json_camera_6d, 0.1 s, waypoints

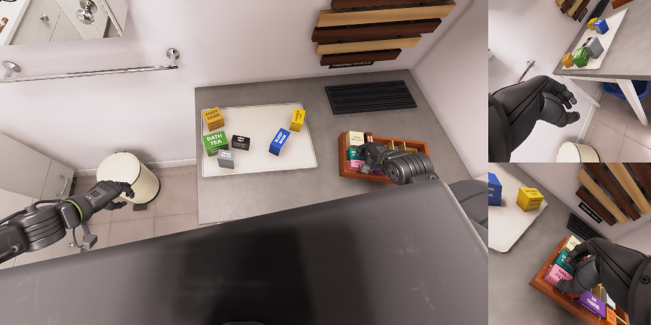R 383 -7 698, -2 39 92, 14 -91 39, 32, tips 12 17 104, 20 62 105, 6 62 105, -9 36 47, -18 35 43. L -332 103 599, 4 32 95, -44 86 -27, 12, tips 13 -26 105, 20 -52 105, 6 -51 105, -9 -34 56, -18 -33 50. Base. Head -12 66. Camera 730, 0 -41 -91
{"right": {"position": [0.383, -0.007, 0.698], "rotation": [-0.990, -0.140, 0.033, 0.142, -0.911, 0.387], "gripper": 0.032, "thumb": [0.012, 0.017, 0.104], "index": [0.020, 0.062, 0.105], "middle": [0.006, 0.062, 0.105], "ring": [-0.009, 0.036, 0.047], "little": [-0.018, 0.035, 0.043]}, "left": {"position": [-0.332, 0.103, 0.599], "rotation": [0.895, 0.409, -0.178, -0.444, 0.855, -0.267], "gripper": 0.012, "thumb": [0.013, -0.026, 0.105], "index": [0.020, -0.052, 0.105], "middle": [0.006, -0.051, 0.105], "ring": [-0.009, -0.034, 0.056], "little": [-0.018, -0.033, 0.050]}, "base": [0.000, 0.000, 0.000], "head": [-0.202, 1.151]}

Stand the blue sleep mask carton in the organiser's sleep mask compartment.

{"right": {"position": [0.296, -0.044, 0.701], "rotation": [-0.967, 0.225, -0.120, -0.254, -0.887, 0.386], "gripper": 0.050, "thumb": [0.013, 0.008, 0.104], "index": [0.020, 0.070, 0.105], "middle": [0.006, 0.071, 0.105], "ring": [-0.009, 0.035, 0.053], "little": [-0.019, 0.033, 0.047]}, "left": {"position": [-0.332, 0.104, 0.599], "rotation": [0.895, 0.409, -0.179, -0.444, 0.855, -0.268], "gripper": 0.012, "thumb": [0.013, -0.026, 0.104], "index": [0.020, -0.052, 0.105], "middle": [0.006, -0.051, 0.104], "ring": [-0.009, -0.034, 0.056], "little": [-0.018, -0.032, 0.049]}, "base": [0.000, 0.000, 0.000], "head": [-0.201, 1.136]}
